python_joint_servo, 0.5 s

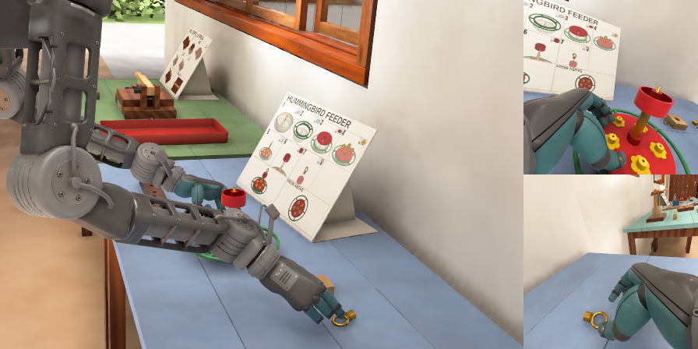R joints -20 19 -8 91 -48 -51 150, 425 -415 42, 71 -2 -70, -1 -100 1, 23, tips 15 21 124, 15 74 125, 6 44 74, -10 40 66. L joints -3 15 -35 80 73 -14 -8, 432 -16 55, 2 -78 -63, -99 5 -10, 52, tips 16 -13 124, 24 -80 125, 7 -80 125, -10 -40 66. Torso joints 552. Base. Camera -281 -1199 640, 54 78 -32, 83 -55 6
right.servo_j([-0.350, 0.323, -0.143, 1.587, -0.839, -0.885, 2.616])
right.gripper.move(0.023)
right.move_thumb(0.015, 0.021, 0.124)
right.move_index(0.015, 0.074, 0.125)
right.move_middle(0.006, 0.044, 0.074)
right.move_ring(-0.010, 0.040, 0.066)
left.servo_j([-0.044, 0.261, -0.613, 1.398, 1.279, -0.248, -0.140])
left.gripper.move(0.052)
left.move_thumb(0.016, -0.013, 0.124)
left.move_index(0.024, -0.080, 0.125)
left.move_middle(0.007, -0.080, 0.125)
left.move_ring(-0.010, -0.040, 0.066)
torso.move(0.552)
base.move(0.000, 0.000, 0.000)

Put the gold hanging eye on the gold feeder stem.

right.servo_j([-0.345, 0.308, -0.138, 1.574, -0.851, -0.893, 2.642])
right.move_thumb(0.015, 0.020, 0.124)
right.move_middle(0.006, 0.044, 0.073)
left.servo_j([-0.048, 0.257, -0.619, 1.378, 1.277, -0.246, -0.146])
left.gripper.move(0.058)
left.move_thumb(0.008, -0.009, 0.124)
left.move_index(0.024, -0.081, 0.125)
left.move_middle(0.003, -0.082, 0.127)
left.move_ring(-0.010, -0.041, 0.066)
torso.move(0.551)
